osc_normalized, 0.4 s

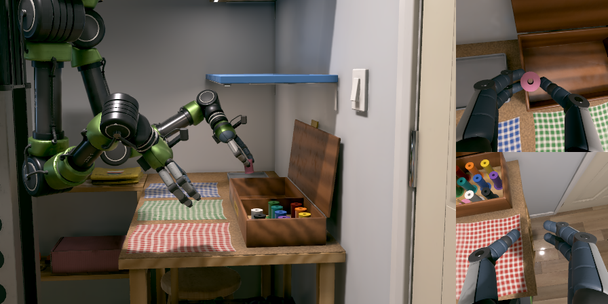R 394 -359 145, 61 -4 -79, -8 -100 -1, 38, tips 0 -29 146, 12 27 146, -12 27 147. L 579 217 124, 58 -13 -80, -22 -98 0, 21, tips 0 18 145, 12 -19 146, -12 -20 147. Base. Camera 383 -1587 410, 7 99 -14, 100 -8 -1

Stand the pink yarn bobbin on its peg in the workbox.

[0.001, -0.002, -0.001, 0.000, 0.000, 0.000, 0.39, 0.000, 0.000, 0.000, 0.000, 0.000, 0.000, 0.000, 0.000, 0.000, -0.082, -0.491, 0.002, 0.002, -0.006, -0.006, 0.91, 0.000, 0.000, 0.000, 0.000, 0.000, 0.000, 0.000, 0.000, 0.000, 0.000, 0.000, 0.000]
